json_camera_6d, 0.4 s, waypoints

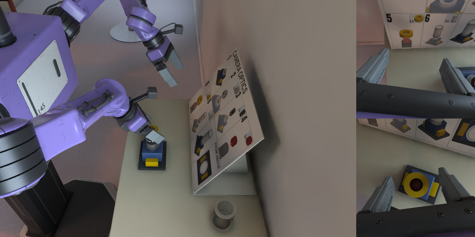R -78 32 845, 46 41 79, 48 63 -61, 80. L -8 -153 944, 50 69 53, -21 69 -70, 94. Camera 749, 3 -71 -70
{"right": {"position": [-0.078, 0.032, 0.845], "rotation": [0.743, -0.663, -0.096, 0.482, 0.629, -0.610], "gripper": 0.080}, "left": {"position": [-0.008, -0.153, 0.944], "rotation": [0.841, -0.240, -0.486, -0.207, 0.686, -0.697], "gripper": 0.094}}

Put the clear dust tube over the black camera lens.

{"right": {"position": [-0.059, 0.017, 0.797], "rotation": [0.778, -0.611, -0.146, 0.389, 0.651, -0.651], "gripper": 0.080}, "left": {"position": [-0.008, -0.153, 0.945], "rotation": [0.841, -0.240, -0.486, -0.207, 0.686, -0.697], "gripper": 0.094}}
